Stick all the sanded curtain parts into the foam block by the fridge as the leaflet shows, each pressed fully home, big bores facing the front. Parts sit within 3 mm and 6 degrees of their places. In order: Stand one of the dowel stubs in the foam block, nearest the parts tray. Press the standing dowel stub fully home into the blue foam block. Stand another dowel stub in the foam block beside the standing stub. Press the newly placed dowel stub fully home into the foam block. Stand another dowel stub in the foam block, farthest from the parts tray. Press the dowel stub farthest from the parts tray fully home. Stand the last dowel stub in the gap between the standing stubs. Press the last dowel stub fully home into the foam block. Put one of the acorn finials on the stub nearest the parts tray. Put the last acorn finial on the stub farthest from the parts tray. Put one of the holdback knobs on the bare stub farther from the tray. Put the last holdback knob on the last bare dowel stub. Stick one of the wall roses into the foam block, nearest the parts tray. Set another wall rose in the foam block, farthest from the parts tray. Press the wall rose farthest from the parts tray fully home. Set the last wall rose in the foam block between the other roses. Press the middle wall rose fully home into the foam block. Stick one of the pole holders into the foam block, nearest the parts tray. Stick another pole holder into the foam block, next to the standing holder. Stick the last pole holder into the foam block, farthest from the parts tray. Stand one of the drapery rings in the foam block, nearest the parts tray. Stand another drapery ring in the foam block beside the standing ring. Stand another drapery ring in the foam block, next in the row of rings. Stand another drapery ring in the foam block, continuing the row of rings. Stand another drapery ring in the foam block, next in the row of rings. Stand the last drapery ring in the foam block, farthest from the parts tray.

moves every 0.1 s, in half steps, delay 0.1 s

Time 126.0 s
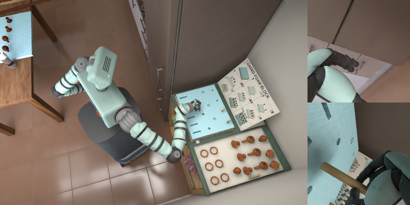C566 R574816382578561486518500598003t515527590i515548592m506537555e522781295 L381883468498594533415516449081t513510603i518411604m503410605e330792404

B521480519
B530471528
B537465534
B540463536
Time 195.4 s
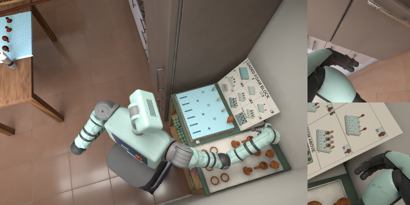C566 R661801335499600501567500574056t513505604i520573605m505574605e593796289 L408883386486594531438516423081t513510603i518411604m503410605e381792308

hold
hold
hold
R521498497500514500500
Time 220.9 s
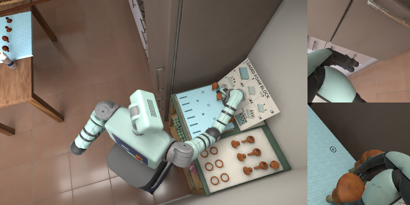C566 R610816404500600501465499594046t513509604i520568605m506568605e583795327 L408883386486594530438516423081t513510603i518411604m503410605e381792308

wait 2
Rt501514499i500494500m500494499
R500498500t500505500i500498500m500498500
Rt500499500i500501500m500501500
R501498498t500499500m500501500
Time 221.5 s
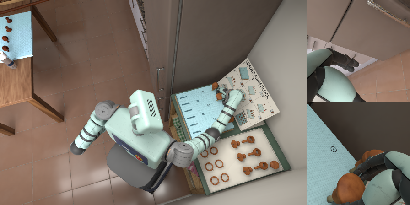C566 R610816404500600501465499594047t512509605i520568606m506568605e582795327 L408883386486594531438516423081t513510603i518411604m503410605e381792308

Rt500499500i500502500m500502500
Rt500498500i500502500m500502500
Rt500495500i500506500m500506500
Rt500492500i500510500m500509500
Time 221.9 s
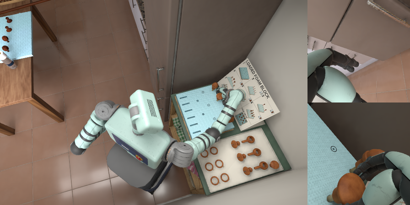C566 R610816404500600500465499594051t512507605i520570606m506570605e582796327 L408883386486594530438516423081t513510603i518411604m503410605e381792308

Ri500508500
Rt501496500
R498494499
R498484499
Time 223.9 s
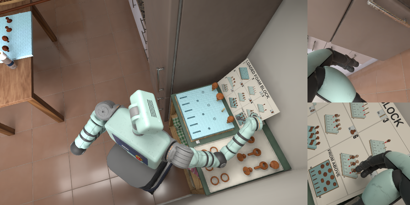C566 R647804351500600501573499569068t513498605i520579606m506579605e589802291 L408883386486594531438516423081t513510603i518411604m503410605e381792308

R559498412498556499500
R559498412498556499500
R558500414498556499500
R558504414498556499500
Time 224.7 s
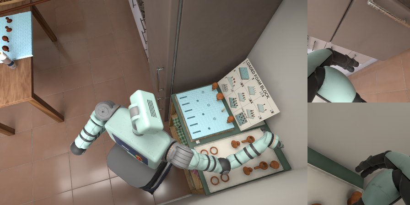C566 R673806311499600501599501489069t513498605i520580606m506579605e593797283 L408883386486594531438516423081t513510603i518411604m503410605e381792308

R551546425498548499500
R544562437498542499500
R534574449497534497500
R521568468497522497500
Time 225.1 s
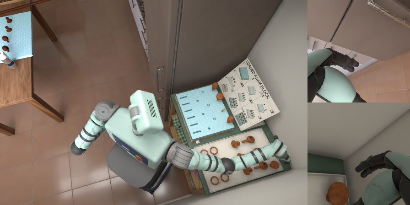C566 R685817294499600501589502453069t513498605i520580606m506579605e596791282 L408883386486594531438516423081t513510603i518411604m503410605e381792308

R507556488498510499500
R501532498
hold
R498500501501500498500
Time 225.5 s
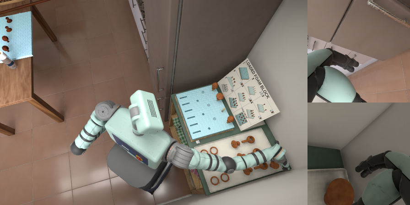C566 R688829289500600500583500444069t513498605i520580606m506579605e597790283 L408883386486594531438516423081t513510603i518411604m503410605e381792308

hold
R498500501500500500500
R498512501
R498524501
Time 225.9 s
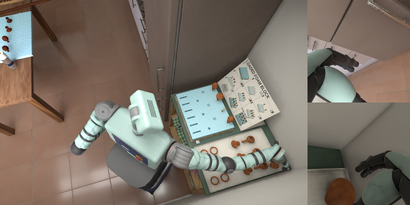C566 R688830289500600500583500444069t513498605i520580606m506579605e596790283 L408883386486594531438516423081t513510603i518411604m503410605e381792308

R498526501
R498520501
R498510501
hold
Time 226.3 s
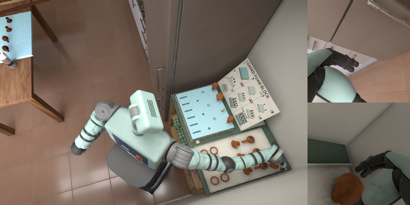C566 R688836289500600500583500444069t513498605i520580606m506579605e596791284 L408883386486594531438516423081t513510603i518411604m503410605e381792308

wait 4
R498496501
hold
hold
Rt500502500i500498500m500498500
Rt500504500i500496500m500495500
Rt500504500
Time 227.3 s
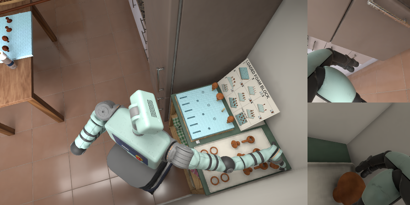C566 R688837290500600500583500444066t513500605i520578606m506578605e596792284 L408883386486594531438516423081t513510603i518411604m503410605e381792308

Rt500504500i500496500m500495500
Rt500504500i500496500m500495500
Rt500504500i500496500m500495500
Rt500504500i500496500m500495500
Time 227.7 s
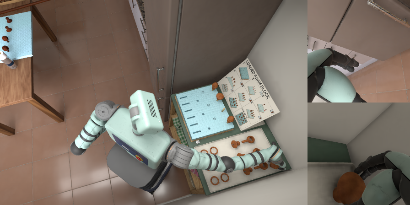C566 R688837290500600500583500444056t513505605i520573606m506572605e596792284 L408883386486594531438516423081t513510603i518411604m503410605e381792308

Rt500504500i500496500m500495500
Rt500504500i500496500m500495500
Rt500499500i500496500m500500499
Ri500495500
Rt499500500i500500499m500499500
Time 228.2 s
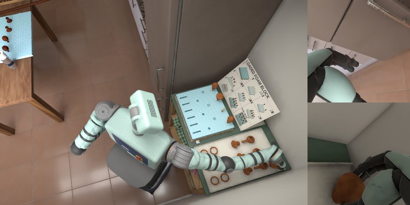C566 R688837290500600500583500444049t513507605i520568606m506568606e596792284 L408883386486594531438516423081t513510603i518411604m503410605e381792308

Rt500508500i500499500m500496500
Rt501515499i499496499m500493499
R498494501t501518498i499492499m500491498
R498488501
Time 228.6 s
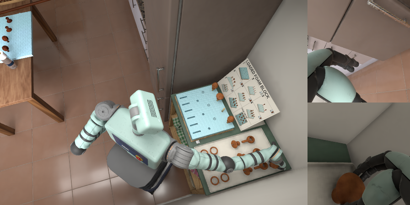C566 R688837290500600500583500444047t513508605i520568605m506567605e596792284 L408883386486594531438516423081t513510603i518411604m503410605e381792308

R498482501t501517498i499491499m500490498
R498478501
R498478499
R498484499
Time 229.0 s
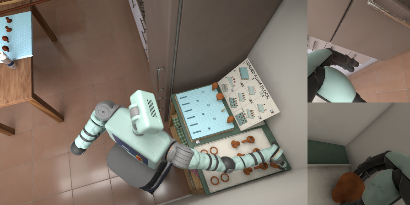C566 R688834290500600500583500444046t513509605i520567605m506567605e596792284 L408883386486594531438516423081t513510603i518411604m503410605e381792308

hold
hold
R497468503
R496438507500498500500
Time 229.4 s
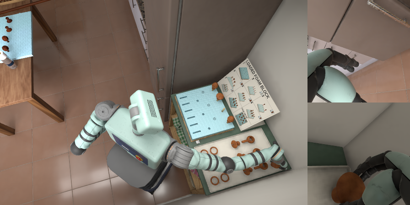C566 R688833290500600500583500444046t513509605i520567605m506567605e596791283 L408883386486594531438516423081t513510603i518411604m503410605e381792308

R491418512500492500500e505492491
R482406520500486500500e503494490
R473404532499478502500e500498500
R463410544499468502500e499502504
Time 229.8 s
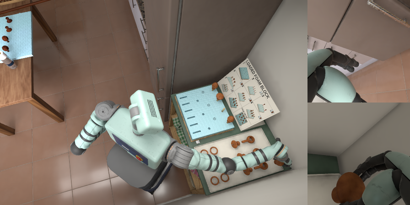C566 R686816292501600500586500449046t513509605i520567605m506567605e596790282 L408883386486594531438516423081t513510603i518411604m503410605e381792308

R456420555499460502500
R449432565499454502500
R444446572499448502500
R440458577499444502500
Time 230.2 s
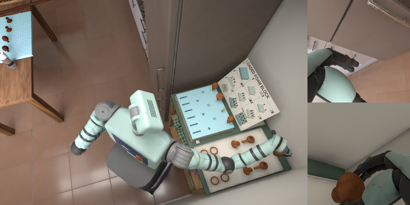C566 R677799304500600500597500476046t513509605i520567605m506567605e595792284 L408883386486594531438516423081t513510603i518411604m503410605e381792308

R439472581499442502500
R439482583499440502500e491516518
R437490582499440502500e491514516
R437496582501442502500
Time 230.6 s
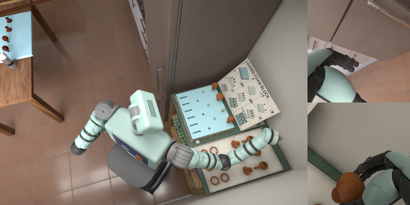C566 R664793321501600499598500520046t513509605i520567605m506567605e593796288 L408883386486594531438516423081t513510603i518411604m503410605e381792308

R437498582501442502500
R437498582499440502500
R437496582499440502500
R437496582501440502500
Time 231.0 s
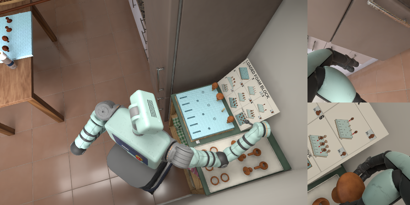C566 R650793339501600498580500560046t513509605i520567605m506567605e591799292 L408883386486594531438516423081t513510603i518411604m503410605e381792308

R437500581501442502500e496502538
R437502581499442502500e494502544
R436504584500440500500e492498545
R437508582500440500500e490498547
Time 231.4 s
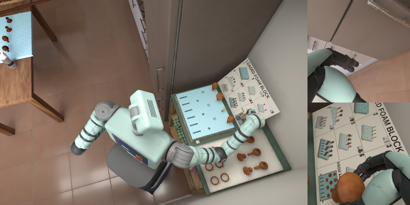C566 R636793356502600498546501589046t513509605i520567605m506567605e590799300 L408883386486594531438516423081t513510603i518411604m503410605e381792308

R437516581499440502500e487500550
R437526581501442502500e482504551
R444540572502448501500e475510547
R453550558500458500500e471516540
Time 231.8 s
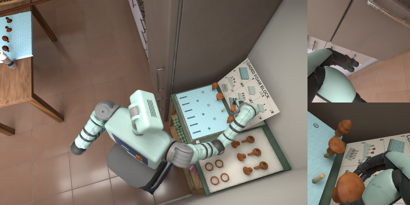C566 R623797374502600498503502600046t513509605i520567605m506567605e587799311 L408883386486594531438516423081t513510603i518411604m503410605e381792308

R470548535500474500500e473518524
R488540513e479518509
R496520501502498501500
R499504498
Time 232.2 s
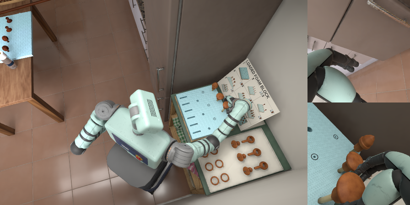C566 R616808383503600499481502598046t513509605i520567605m506567605e582803317 L408883386486594530438516423081t513510603i518411604m503410605e381792308

hold
hold
R501506498
R502514499501500502500
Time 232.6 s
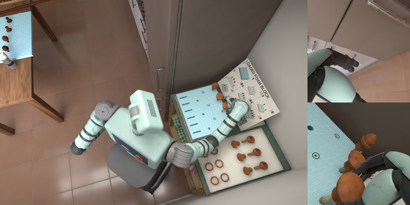C566 R616809383503600499481501598046t513509605i520567605m506567605e581804317 L408883386486594531438516423081t513510603i518411604m503410605e381792308

R502510499
R501506498
R498504499
R498504499
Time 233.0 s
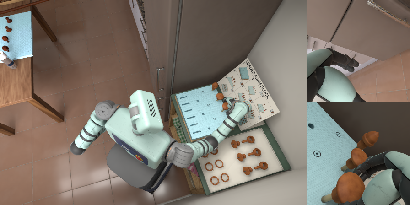C566 R617812383502600500481501598046t513509605i520567605m506567605e580805316 L408883386486594531438516423081t513510603i518411604m503410605e381792308

hold
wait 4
R499498498
hold
hold
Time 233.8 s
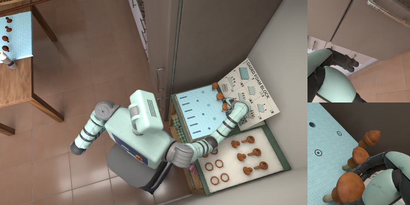C566 R617813383502600500481501598046t513509605i520567605m506567605e580805316 L408883386486594531438516423081t513510603i518411604m503410605e381792308

R501506498
R501514498
R498516499
R498514499
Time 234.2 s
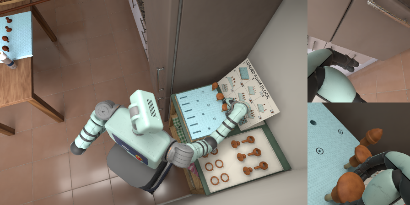C566 R617816383502600500481501598046t513509605i520567605m506567605e579806315 L408883386486594530438516423081t513510603i518411604m503410605e381792308

hold
hold
Rt500513499i500494500m499493499
Rt500504500i500498500m500497500
Rt500499500i500501500m500501500
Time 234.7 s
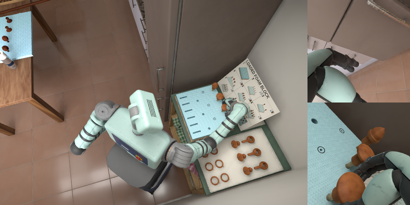C566 R617817383502600500481501598046t513509605i520567605m505567605e579807315 L408883386486594531438516423081t513510603i518411604m503410605e381792308

Rt500499500
Rt500498500i500502500m500502500
Rt500498500i500502500m500503500
Rt500495500i500506500m500507500
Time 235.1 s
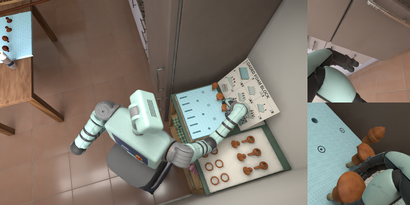C566 R617817383502600500481501598049t513507605i520569605m505568605e579807315 L408883386486594531438516423081t513510603i518411604m503410605e381792308

Rt500492500i500510500m500510500
Rt500494500
Rm500505500
R500492500
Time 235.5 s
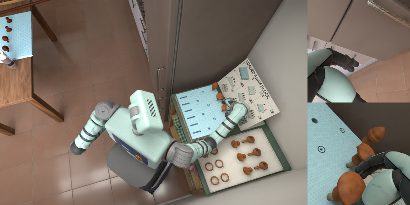C566 R617817383502600500481501598066t513500605i520578605m505578605e579807315 L408883386486594531438516423081t513510603i518411604m503410605e381792308

R498482499
R498472499
R501460498e510486509
R501454498
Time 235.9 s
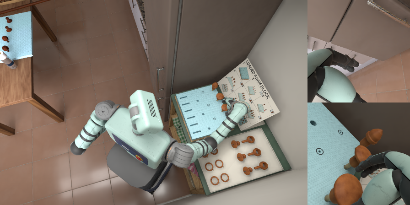C566 R617814383502600500481501598068t513499605i520579605m505579605e580806315 L408883386486594531438516423081t513510603i518411604m503410605e381792308

R498456499
R498466499
R500482500
hold
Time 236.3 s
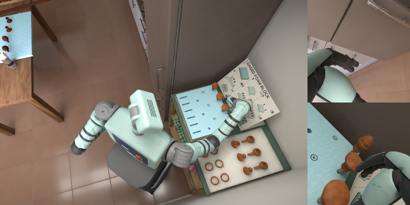C566 R617806383502600500481501598068t513499605i520579605m505579605e583802316 L408883386486594531438516423081t513510603i518411604m503410605e381792308

hold
R501482488499500504500t500502500i500498500m500498500
R507468473496500507500t500507500i500492500m500492500
R518468449493498511500t500506500i500498500m500496500
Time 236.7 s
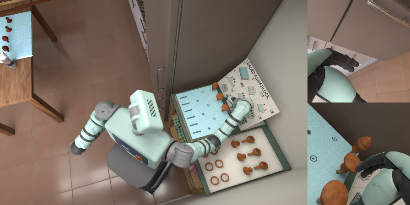C566 R617804382500600499481501598067t513499605i520579605m505579605e584801316 L408883386486594530438516423081t513510603i518411604m503410605e381792308

R526474426491496516500t500505500i499498500m500498500
R529482415488496522500t500501500i500498500m500498500
R530490411486496523500t500504500i500495500m500495500
R533494407486494523500i500495500
